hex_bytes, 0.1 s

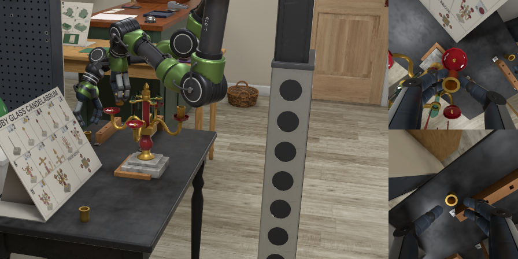R -373 671 2062, 1 100 1, 67 -1 74, 37, tips 0 -28 145, 12 27 147, -12 27 147. L -230 510 1837, 3 100 1, -49 1 87, 16, tips 0 16 144, 12 -17 146, -12 -18 146. Base. Camera 1491, 1 32 95, 100 -3 0

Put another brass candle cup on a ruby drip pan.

8027FD81E807807803B3080080080080080080080080080080080080080C8047FAFD4800800800800800800800800800800800800
